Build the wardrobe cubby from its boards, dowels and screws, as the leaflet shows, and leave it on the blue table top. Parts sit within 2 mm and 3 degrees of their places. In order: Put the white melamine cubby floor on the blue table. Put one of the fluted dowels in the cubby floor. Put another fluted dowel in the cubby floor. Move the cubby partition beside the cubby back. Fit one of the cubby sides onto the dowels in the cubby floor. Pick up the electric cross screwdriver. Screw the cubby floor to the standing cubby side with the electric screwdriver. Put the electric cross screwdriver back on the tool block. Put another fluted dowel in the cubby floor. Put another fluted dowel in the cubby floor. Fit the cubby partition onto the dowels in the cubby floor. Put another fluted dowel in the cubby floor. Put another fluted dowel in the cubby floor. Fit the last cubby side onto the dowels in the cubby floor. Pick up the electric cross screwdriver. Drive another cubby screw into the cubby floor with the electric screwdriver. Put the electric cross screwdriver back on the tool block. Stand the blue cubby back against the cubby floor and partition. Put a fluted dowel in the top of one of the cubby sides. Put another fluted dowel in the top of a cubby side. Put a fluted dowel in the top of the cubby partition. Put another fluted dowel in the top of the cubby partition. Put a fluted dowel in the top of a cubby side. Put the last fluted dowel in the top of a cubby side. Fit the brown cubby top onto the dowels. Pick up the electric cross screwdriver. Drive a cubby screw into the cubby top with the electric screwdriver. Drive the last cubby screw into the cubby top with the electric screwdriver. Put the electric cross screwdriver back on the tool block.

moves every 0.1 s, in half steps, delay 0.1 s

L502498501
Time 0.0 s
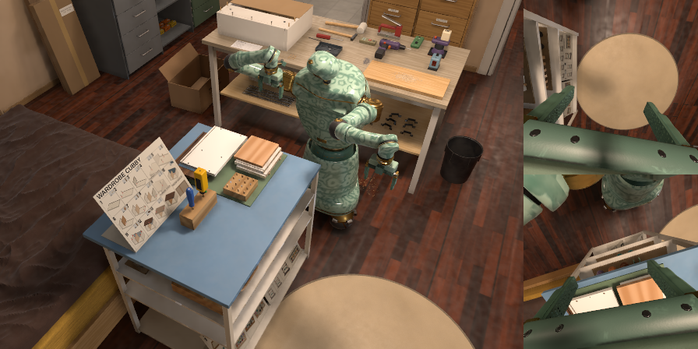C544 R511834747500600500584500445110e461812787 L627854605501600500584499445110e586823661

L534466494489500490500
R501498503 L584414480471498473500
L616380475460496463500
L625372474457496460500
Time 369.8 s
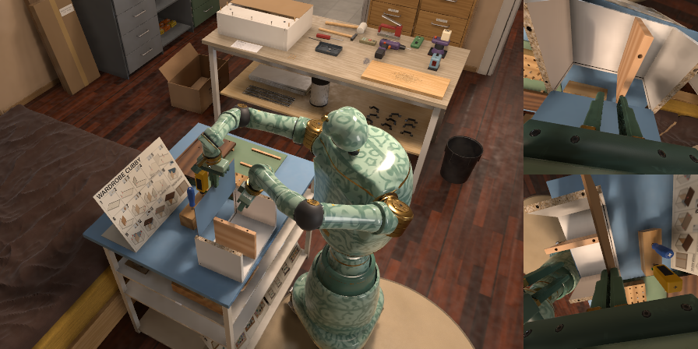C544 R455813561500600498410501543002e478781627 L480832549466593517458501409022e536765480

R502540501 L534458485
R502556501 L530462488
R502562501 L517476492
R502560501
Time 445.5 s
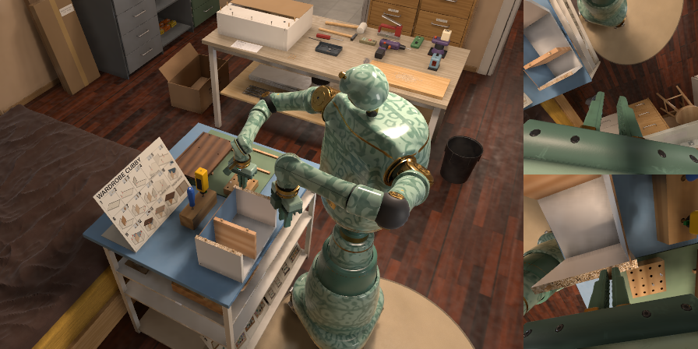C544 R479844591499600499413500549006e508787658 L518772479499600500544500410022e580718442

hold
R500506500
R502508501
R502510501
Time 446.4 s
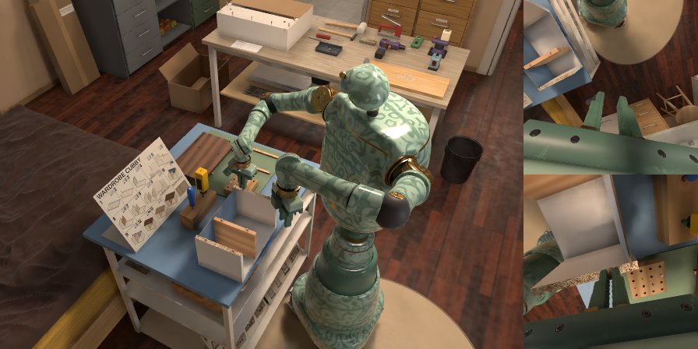C544 R479844590499600499413499549006e508787657 L518772479499600500544500410022e580718442

hold
hold
hold
hold
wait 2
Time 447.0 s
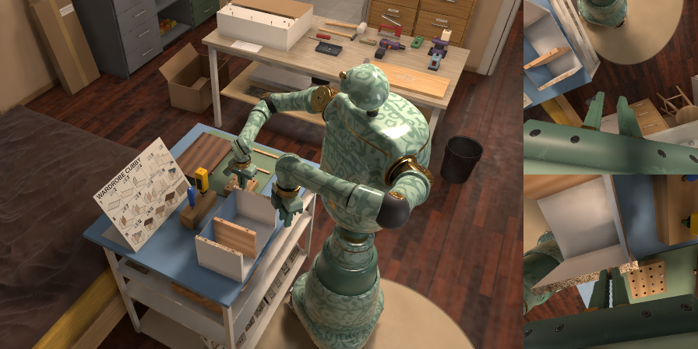C544 R479844590499600499413499549006e508787657 L518772479499600500544500410022e580718442

R500508500
R500504500
R500500500
R500496500
R503496499
hold
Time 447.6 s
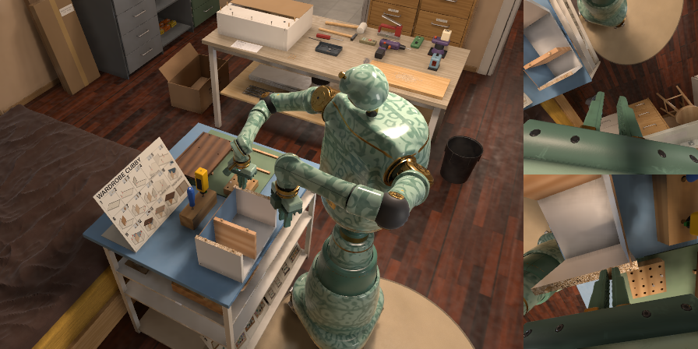C544 R479844590499600499413500549006e508787657 L518772479499600500544500410022e580718442

R503504499
R500506500
R500508500
R502510501
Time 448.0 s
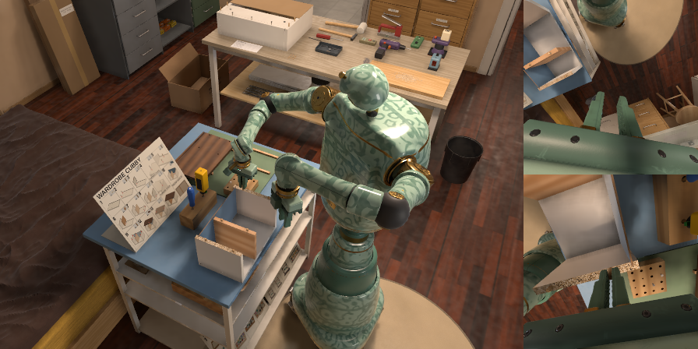C544 R479844590499600499413500549006e508787657 L518772479499600500544500410022e580718442

R502510501
R502512501
hold
hold
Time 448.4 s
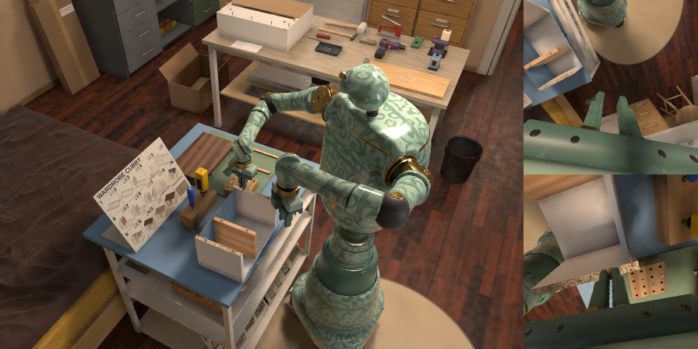C544 R480844590499600499413499549006e508787657 L518772479499600500544500410022e580718442

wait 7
R502508501
R502504501
R502500501
R502496501
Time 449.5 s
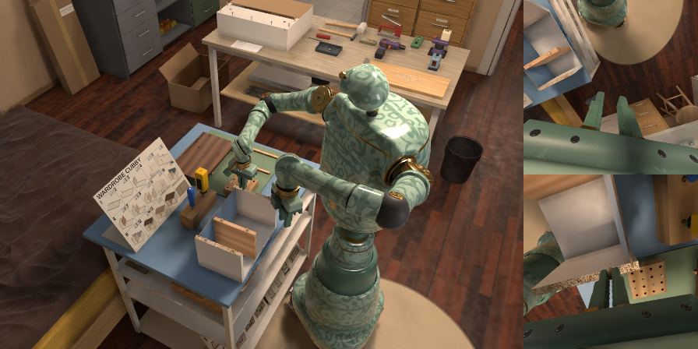C544 R480844590499600499413499549006e508787657 L518772479499600500544500410022e580718442

R497496501
R495500502
R496504503
R499506502
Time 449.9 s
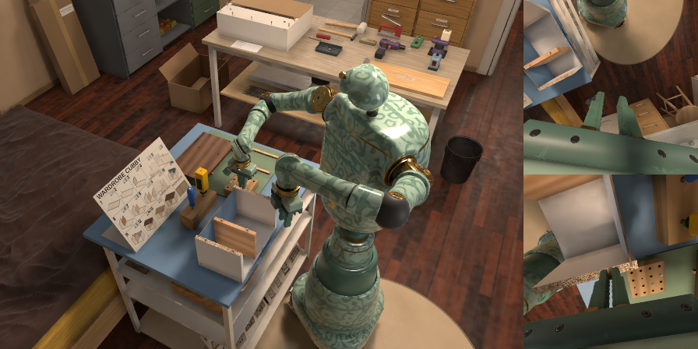C544 R479844590499600499413500549006e508787657 L518772479499600500544500410022e580718442

R502508501
R502510501
R500510500
R500512500
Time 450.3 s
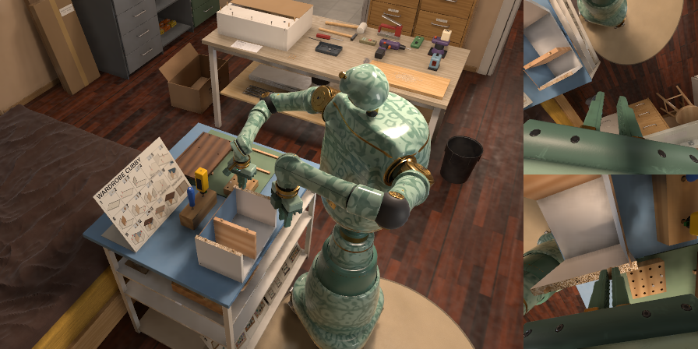C544 R479844590499600499413500549006e508787657 L518772479499600500544500410022e580718442

R500514500
hold
hold
hold
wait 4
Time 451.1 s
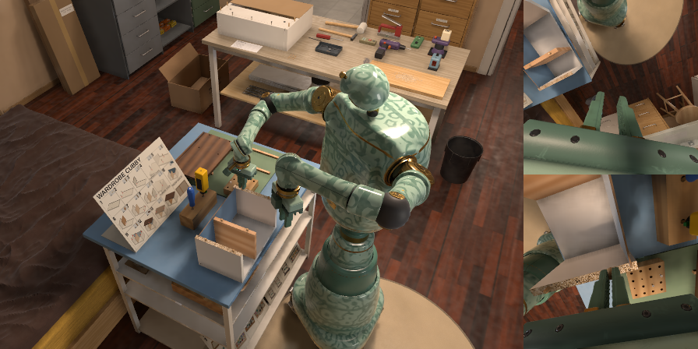C544 R479844590499600499413499549006e508787657 L518772479499600500544500410022e580718442

hold
hold
R500510500
R500504500
R500500500
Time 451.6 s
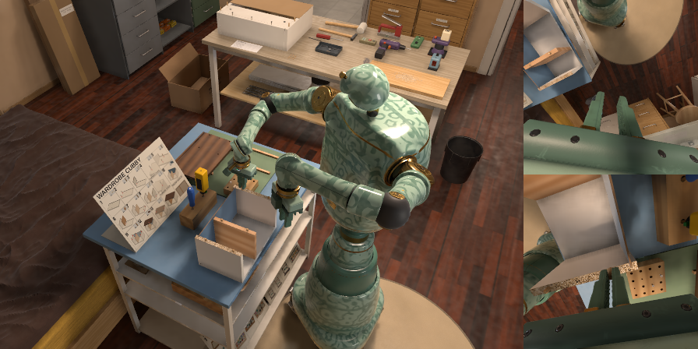C544 R479844590499600499413500549006e508787657 L518772479499600500544500410022e580718442

R500496500
R503496499
R504500500
R503504499
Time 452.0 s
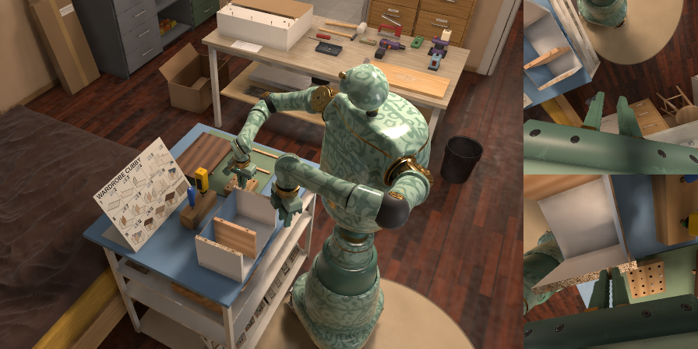C544 R479844590499600499413500549006e508787657 L518772479499600500544500410022e580718442

R500506500
R500508500
R502510501
R502512501
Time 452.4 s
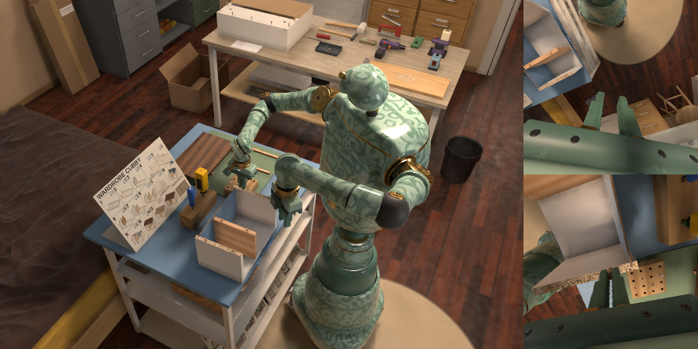C544 R479844590499600499413500549006e508787657 L518772479499600500544500410022e580718442

R502512501
R502514501
hold
hold
hold
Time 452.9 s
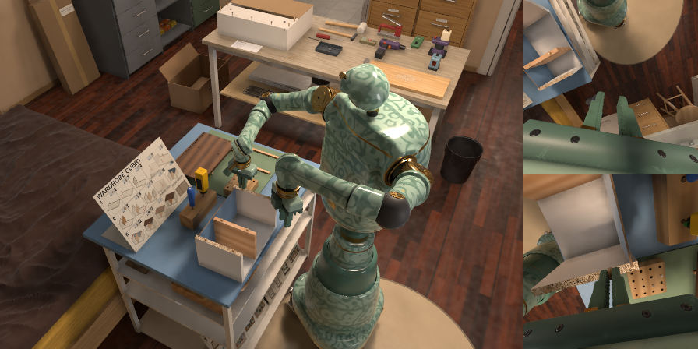C544 R479844590499600499413499549006e508787657 L518772479499600500544500410022e580718442

hold
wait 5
R502510501
R502504501
R502500501
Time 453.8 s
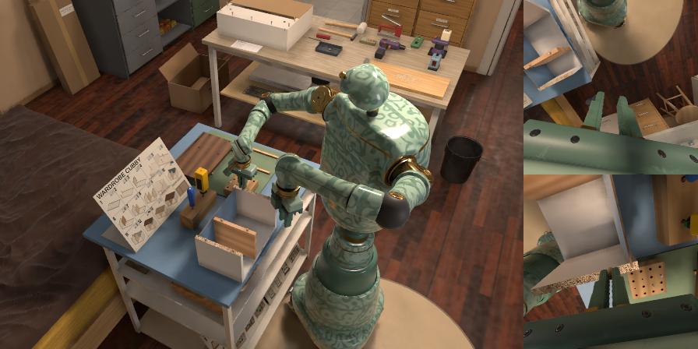C544 R479844590499600499413499549006e508787657 L518772479499600500544500410022e580718442

R502496501
R503496499
R503500499
R503504499
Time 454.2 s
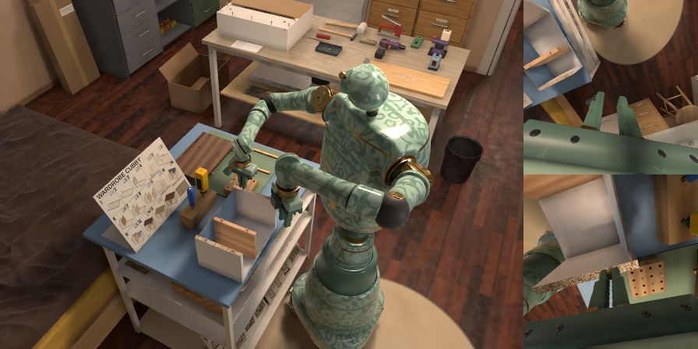C544 R480844590499600499413500549006e508787657 L518772479499600500544500410022e580718442

R500506500
R500508500e504506497
R502510501
R502510501
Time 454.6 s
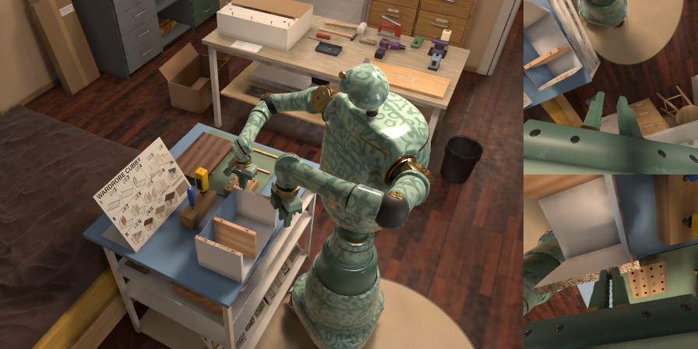C544 R480844590499600499413500549006e508788657 L518772479499600500544500410022e580718442

R502512501
R500514500
hold
hold
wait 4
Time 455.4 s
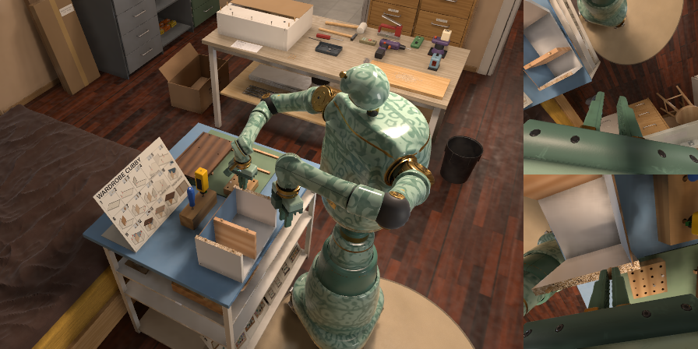C544 R480844590499600499413499549006e509788657 L518772479499600500544500410022e580718442

hold
hold
hold
R502510501
R502504501
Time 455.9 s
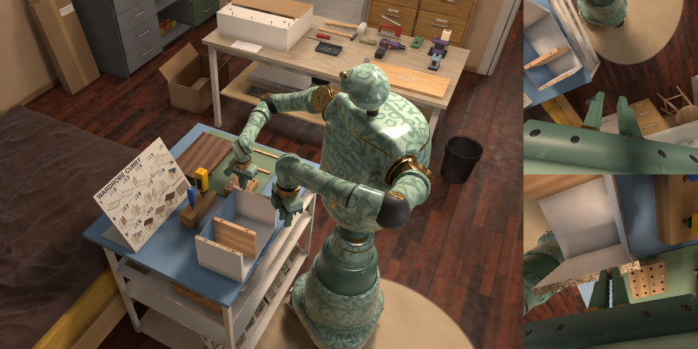C544 R480844590499600499413499549006e509788657 L518772479499600500544500410022e580718442

R500500500
R500496500
R496496503
R493500506
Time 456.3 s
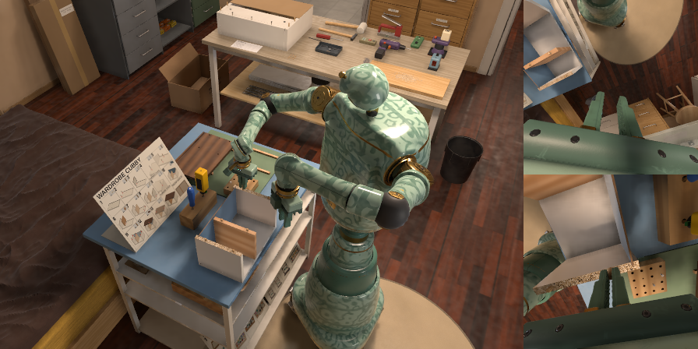C544 R480844590499600499413500549006e508788657 L518772479499600500544500410022e580718442

R494504504
R497506501
R500508500
R502510501
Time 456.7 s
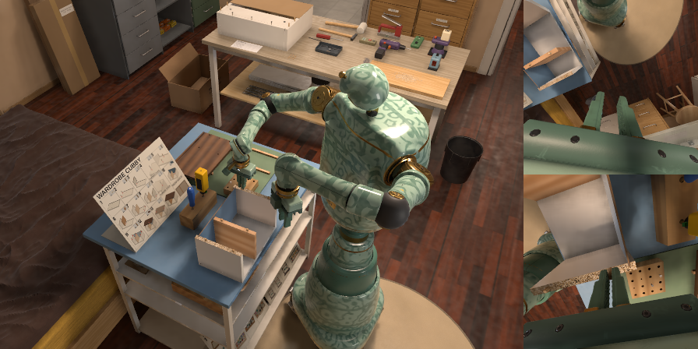C544 R478844591499600499413500549006e508787657 L518772479499600500544500410022e580718442

R502512501
R502514501
hold
hold
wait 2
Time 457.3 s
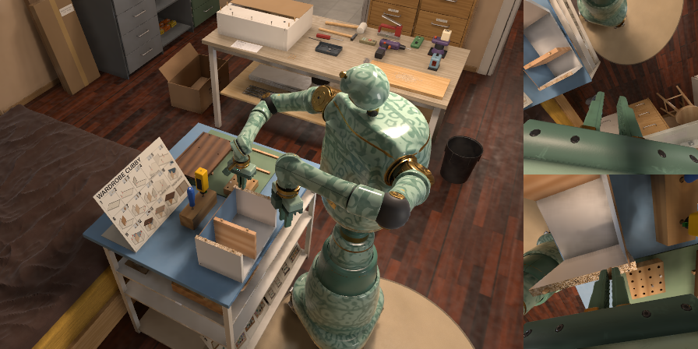C544 R479844591499600499413499549006e509788657 L518772479499600500544500410022e580718442

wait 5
R502510501
R502506501
R502500501
R502496501
R505488504
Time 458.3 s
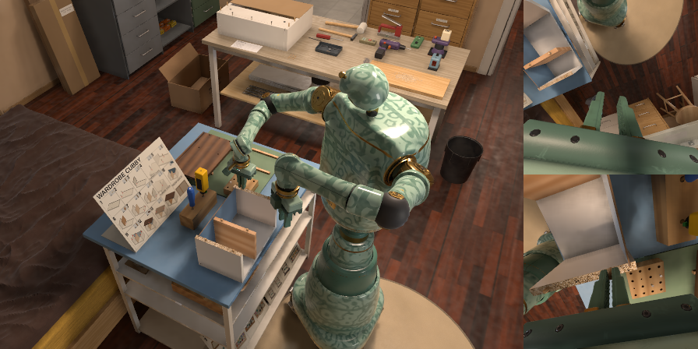C544 R479844591499600499413500549006e508787657 L518772479499600500544500410022e580718442

R508482506
hold
R502498501
R500502500
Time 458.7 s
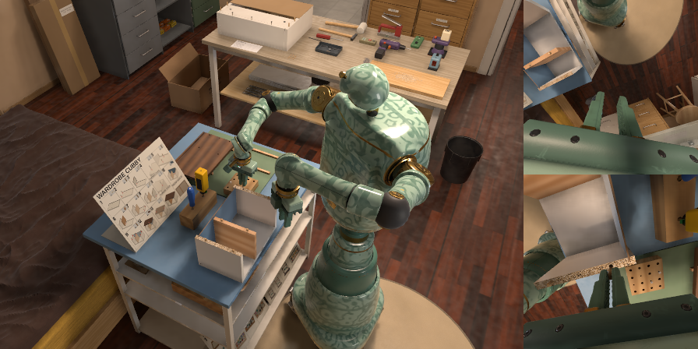C544 R480841591499600499413500549006e508786658 L518772479499600500544500410022e580718442

hold
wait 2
R502510501
R502516501
R500516500
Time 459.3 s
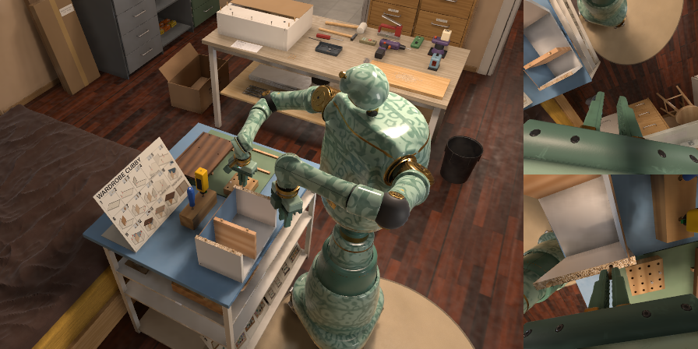C544 R480842591499600499413500549006e509786658 L518772479499600500544500410022e580718442

R500512500
R502512501
R502512501
R500510500
